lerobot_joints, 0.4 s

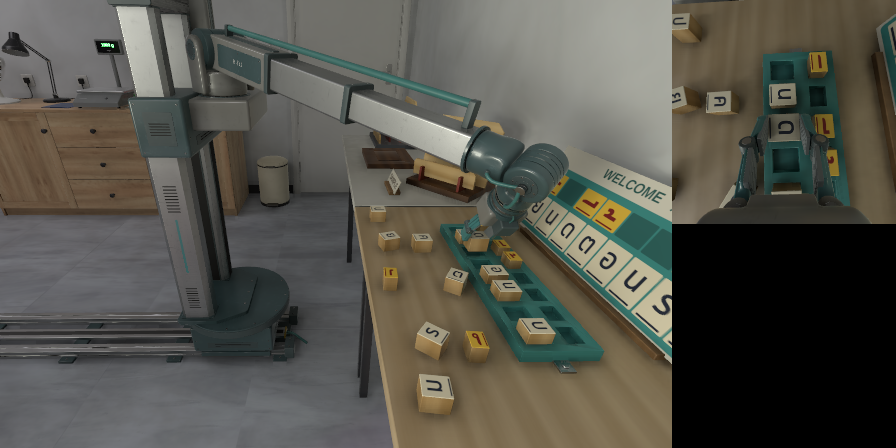R joints 47 81 251 254 26 -107 46, 701 -561 68, 1 60 -80, 100 -1 0, 39. Torso joints 695. Base. Camera 372 -1203 421, 3 89 -46, 100 -3 1
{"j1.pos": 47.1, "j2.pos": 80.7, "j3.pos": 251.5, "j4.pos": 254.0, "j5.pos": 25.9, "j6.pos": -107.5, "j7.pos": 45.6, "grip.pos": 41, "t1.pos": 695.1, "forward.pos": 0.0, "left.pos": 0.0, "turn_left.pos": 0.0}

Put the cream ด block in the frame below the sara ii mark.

{"j1.pos": 47.1, "j2.pos": 80.3, "j3.pos": 252.1, "j4.pos": 254.6, "j5.pos": 25.8, "j6.pos": -107.2, "j7.pos": 45.4, "grip.pos": 30, "t1.pos": 695.1, "forward.pos": -0.1, "left.pos": 0.0, "turn_left.pos": 0.0}
